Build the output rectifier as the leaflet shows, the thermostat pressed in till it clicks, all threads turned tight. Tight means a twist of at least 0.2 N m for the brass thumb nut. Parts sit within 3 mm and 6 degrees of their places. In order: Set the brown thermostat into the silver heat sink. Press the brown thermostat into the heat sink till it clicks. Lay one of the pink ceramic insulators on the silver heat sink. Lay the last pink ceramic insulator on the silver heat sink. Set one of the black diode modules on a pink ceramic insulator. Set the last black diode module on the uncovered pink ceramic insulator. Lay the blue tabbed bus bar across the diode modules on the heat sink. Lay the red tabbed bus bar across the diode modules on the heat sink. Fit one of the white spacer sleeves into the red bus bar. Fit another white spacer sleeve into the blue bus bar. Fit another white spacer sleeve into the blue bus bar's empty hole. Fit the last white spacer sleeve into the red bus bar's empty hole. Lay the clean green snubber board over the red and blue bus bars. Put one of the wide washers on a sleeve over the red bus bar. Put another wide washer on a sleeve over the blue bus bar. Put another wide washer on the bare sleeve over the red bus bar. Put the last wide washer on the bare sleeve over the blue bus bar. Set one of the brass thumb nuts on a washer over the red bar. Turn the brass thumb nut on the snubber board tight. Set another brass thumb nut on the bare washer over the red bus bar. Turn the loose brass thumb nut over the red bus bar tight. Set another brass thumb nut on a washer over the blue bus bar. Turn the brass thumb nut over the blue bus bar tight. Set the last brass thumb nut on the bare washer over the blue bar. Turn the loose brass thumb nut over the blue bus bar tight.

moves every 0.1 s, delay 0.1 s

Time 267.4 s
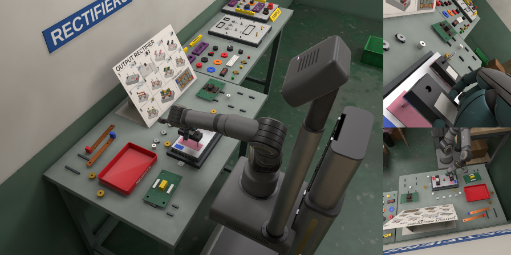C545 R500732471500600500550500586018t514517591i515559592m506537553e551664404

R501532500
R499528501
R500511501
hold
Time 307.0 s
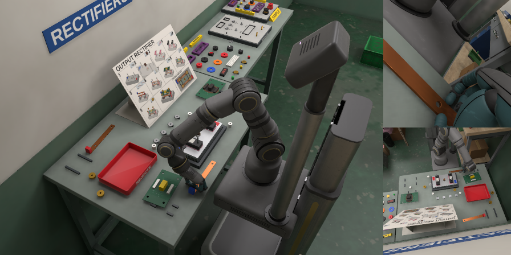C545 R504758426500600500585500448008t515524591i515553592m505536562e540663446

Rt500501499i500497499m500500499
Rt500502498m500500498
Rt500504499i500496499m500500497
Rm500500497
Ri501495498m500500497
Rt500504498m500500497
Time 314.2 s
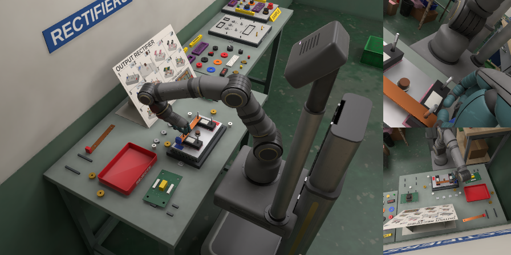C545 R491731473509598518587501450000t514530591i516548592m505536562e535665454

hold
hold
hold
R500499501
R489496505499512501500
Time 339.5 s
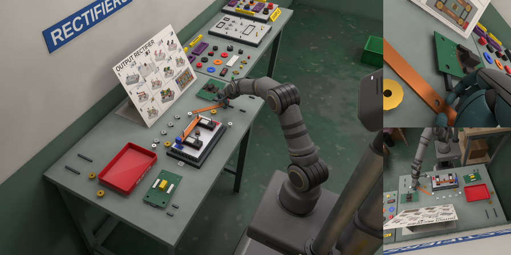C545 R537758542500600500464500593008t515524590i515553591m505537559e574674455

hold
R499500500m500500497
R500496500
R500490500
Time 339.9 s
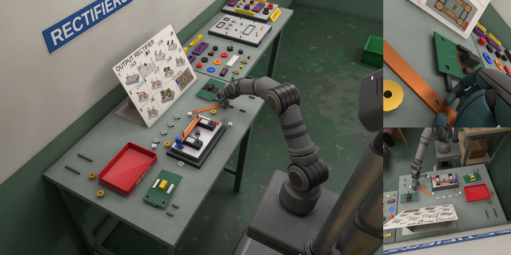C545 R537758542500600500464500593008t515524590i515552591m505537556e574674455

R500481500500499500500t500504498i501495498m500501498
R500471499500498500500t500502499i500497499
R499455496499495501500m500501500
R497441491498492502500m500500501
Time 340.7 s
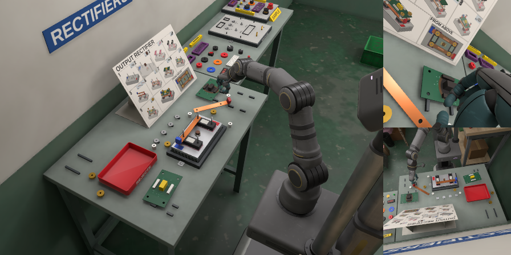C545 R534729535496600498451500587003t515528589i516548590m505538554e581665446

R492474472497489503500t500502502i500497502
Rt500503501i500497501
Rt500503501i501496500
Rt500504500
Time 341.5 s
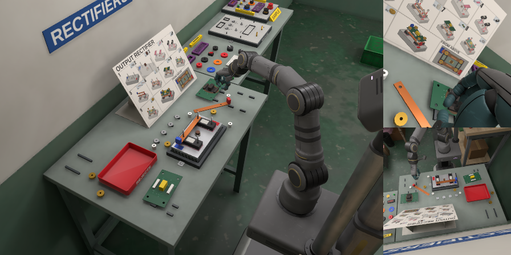C545 R533721529494600495443501582005t515527591i515552591m505537562e585662440

R511549538503516496500i499507500
R510563534503515496500t499498499
R508566526502512497500t500499499
R505560516502509498500
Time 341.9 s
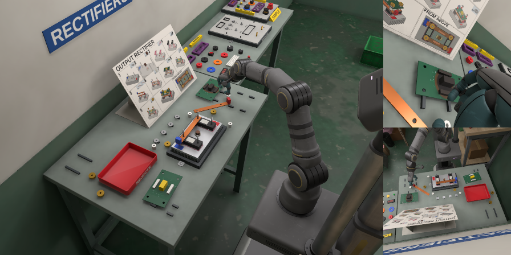C545 R537737541498600498459501591019t514518591i514561592m505537562e580667449

R502548508502507498500
R501529503
hold
hold
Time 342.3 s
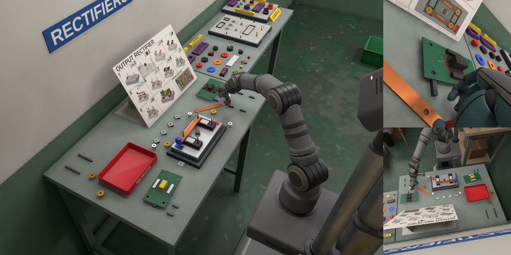C545 R538752544500600500466500594019t514517591i514561592m505537562e575673454

hold
R500506498
R501512496500500501500
R501515496
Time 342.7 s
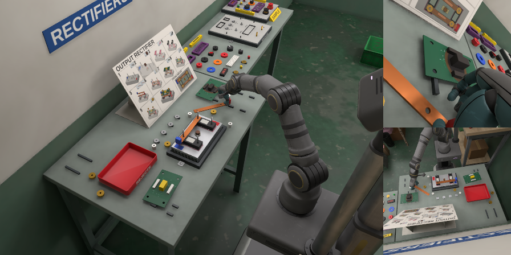C545 R538754544500600500466500594019t514517591i514561592m505537562e575673454

R501513497
hold
hold
R500501500
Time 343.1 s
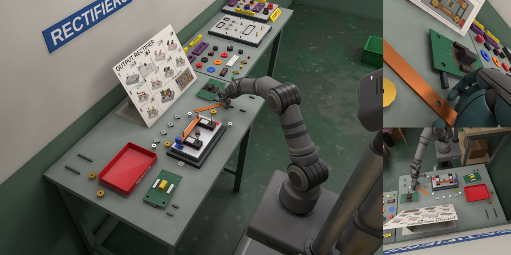C545 R538758543500600500466500594019t514517591i514561592m505537562e575674455

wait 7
R500501500
R500502500
hold
hold
Rt500503500i500498500
Rt500505500i500496500
hold
Ri500496501
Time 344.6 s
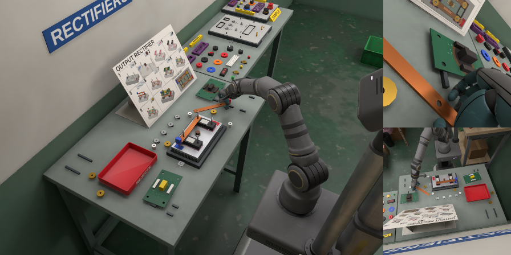C545 R538758543499600500466499594017t514519590i514560591m505537562e575674455

Ri500496501
Rt500502500i500496501
Rt501502500i501495500
Rt501503500i501495500
R500502499t501503500i500501500
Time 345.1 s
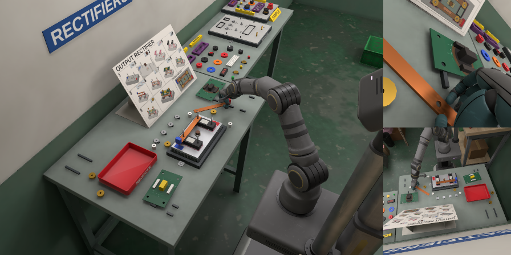C545 R538758543499600500466499594009t514524590i515553591m505537562e575674455

Rt500500499i500499500
Rt500502499i500497499m500500498
Rm500500497
Rt500503499i500496499
Rm500500497
Ri501496499m500500497
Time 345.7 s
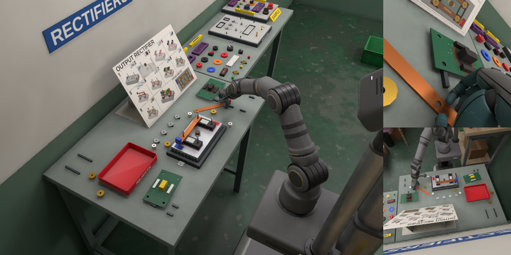C545 R538758543499600500466499594008t514524590i515553591m505537560e575674455

Rt501504499i501495499
hold
Rt501506498i501494498m500500497
R500501500
R500497500
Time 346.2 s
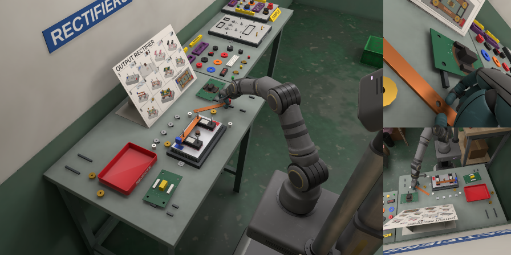C545 R538758543499600500466499594008t515524590i515553591m505537556e575674455

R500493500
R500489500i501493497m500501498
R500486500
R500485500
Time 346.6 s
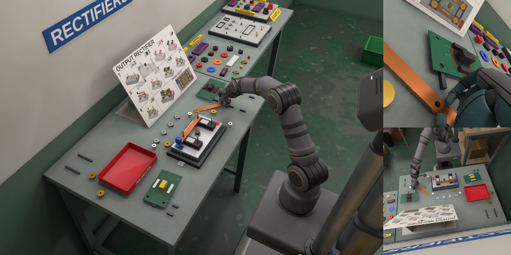C545 R538756543500600500466500594008t515524591i515552592m505537554e575673454

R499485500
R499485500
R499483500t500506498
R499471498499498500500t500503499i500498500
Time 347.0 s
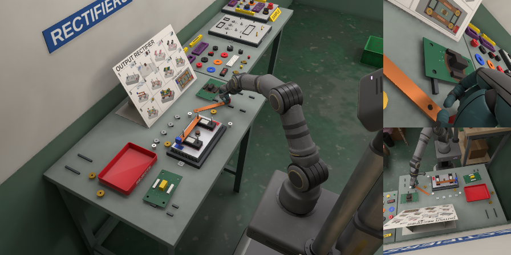C545 R538752543499600500466500594001t515528589i516547589m505538553e575672453

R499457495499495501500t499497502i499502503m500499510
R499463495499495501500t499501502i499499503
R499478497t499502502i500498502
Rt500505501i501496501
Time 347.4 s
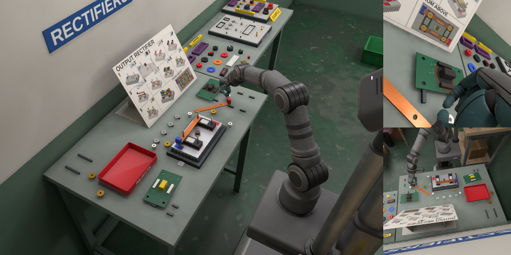C545 R538740542499600500462500593000t515529590i516547591m505536559e578668450

Rt500505500i500496500
Rt501500500i500501500
R501509502500501500500t500493500i499509500
R502522505500503499500t499487500i498514499
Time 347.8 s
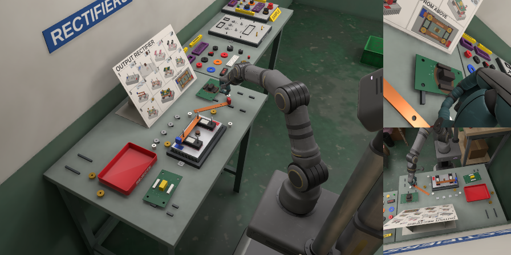C545 R538739541499600499462500592000t515533591i516544592m505537563e579668449

R502535506500504499500t499485501i498515500
R501541505501504499500
R501533503501503499500t499495500
R500519502t500498499
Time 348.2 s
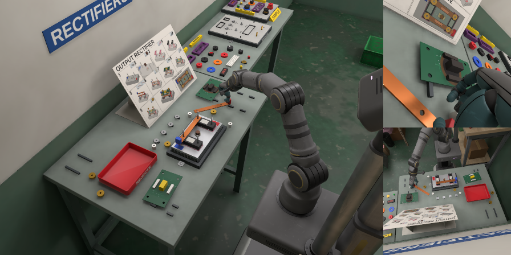C545 R538750543500600500466500594017t514518592i514560592m505537563e576671452

hold
R500501500
hold
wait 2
R500507499
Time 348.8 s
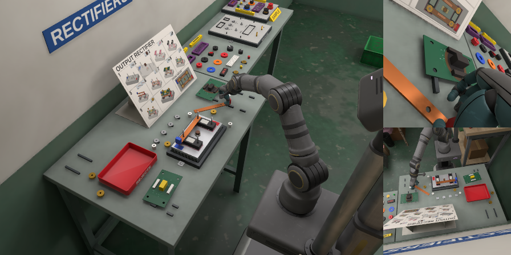C545 R538753543500600500466500594019t514517590i514561592m505537563e575672454

R500514498
R500517498
R500514499
R500508500
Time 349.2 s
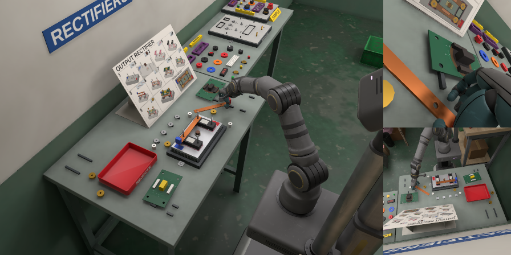C545 R538756543500600500466500594019t514517590i514561592m505537563e575673454

R500504500
Ri500501500
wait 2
R500503500
Ri500501501
Ri500502501
hold
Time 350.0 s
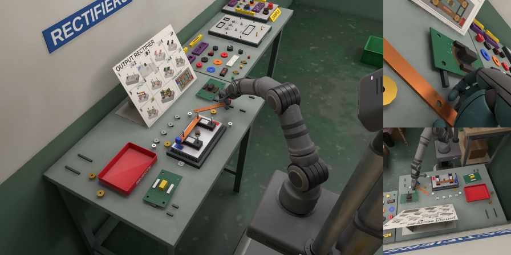C545 R538758543500600501467499594019t514517590i514561591m505537563e574674455

hold
Rt500505500i500496501
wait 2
R500503499i500496500
Ri500496501
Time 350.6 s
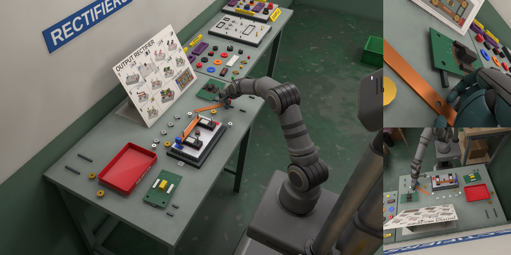C545 R538758543500600501467499594013t514522590i514557591m505537563e574674455

Rt500502501i500496501
Rt500502501i500496501
Rt501503501i501496501
Rt501504500i500501500
Rt500500499i500499499
Rt500502498i500497498m500500498
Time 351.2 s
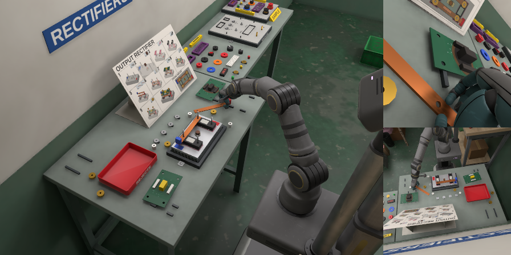C545 R538758543500600501467499594008t514524591i515553591m505537563e574674455

Rm500500497
hold
Rt501503499i501496499m500500497
hold
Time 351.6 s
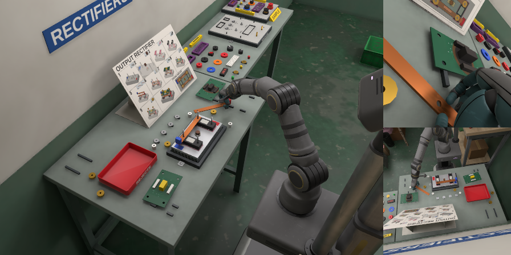C545 R538758543500600500467500594008t514524590i515553590m505537560e574674455

hold
R500501500t501505499i501494499m500500497
R499499500
R499496500
R500494500t500505498i500494498m500500498
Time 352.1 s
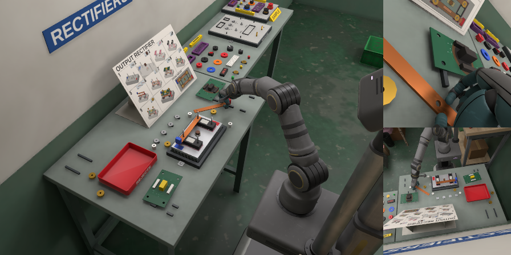C545 R538758543500600500467500594008t515524590i515553591m505537556e574674455

R500494500t500506497i501493497m500500498
hold
hold
Rt500507497m500501498
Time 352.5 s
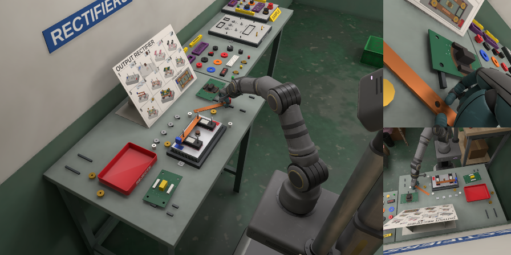C545 R538757543500600500466500594008t515524591i515552592m505537554e575673454

hold
R500498500
R500495500
R500492500
R500489500
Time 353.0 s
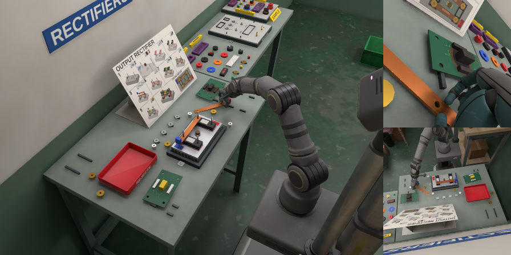C545 R538756543500600500466500594008t514524591i516552592m505538552e575673454

R500488500
R500487500
R500488500
R500488500
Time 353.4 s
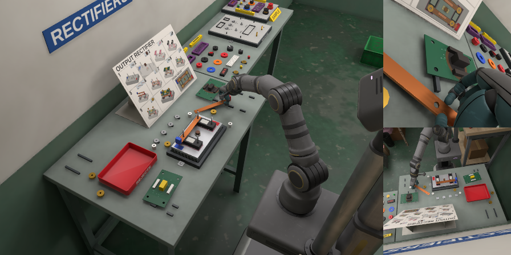C545 R538753543500600500466500594008t514524591i516552592m505538552e575672453

R500488500
R500487500
R500488500
R500492500
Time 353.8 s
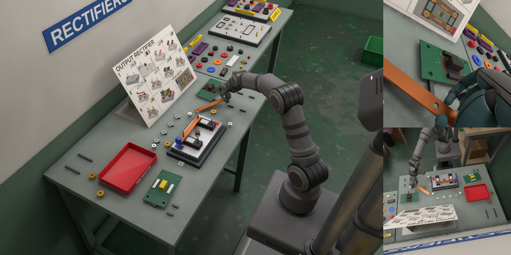C545 R538749543500600500466500594008t514524591i516552592m505538552e576671452

hold
hold
hold
R499478498499497501500
R498457493499494502500
